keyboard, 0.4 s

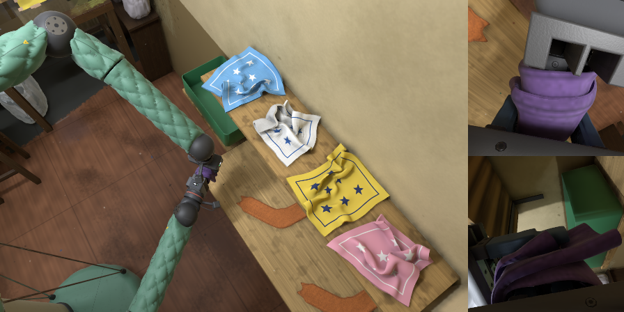R -108 1132 517, 39 -6 92, 3 100 5, 11. L -113 1148 507, 4 99 10, -92 0 38, 48. Base. Camera 2079, -2 90 43, 100 2 0

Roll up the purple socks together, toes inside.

R> a2 s5 L> x1
